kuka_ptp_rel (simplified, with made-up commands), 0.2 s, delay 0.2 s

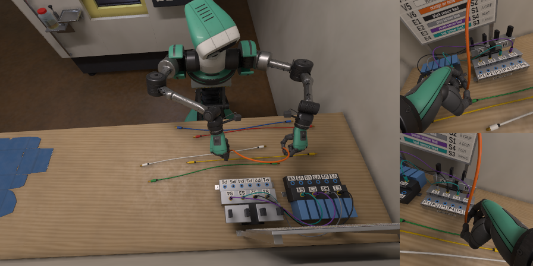R joints 128 18 -99 75 -95 62 -102, 661 43 161, 5 37 -93, 99 -15 -1, 0, tips 18 37 107, 19 53 108, 6 45 63, -10 43 55, -22 42 51. L joints 121 60 -88 82 92 -66 39, 658 297 163, 6 -37 -93, -99 -16 0, 0, tips 18 -38 107, 20 -53 108, 6 -45 62, -10 -43 56, -22 -42 51. Torso joints 157. Base. Camera 967 -60 1003, -45 -3 -89, 3 100 -5

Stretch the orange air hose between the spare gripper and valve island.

R: PTP_REL {A1 -0.67, A2 -2.64, A3 -1.04, A4 -0.07, A5 -3.70, A6 -1.89, A7 9.51}
L: PTP_REL {A1 -3.07, A2 -2.56, A3 0.76, A4 -8.27, A5 -0.06, A6 4.72, A7 0.45}
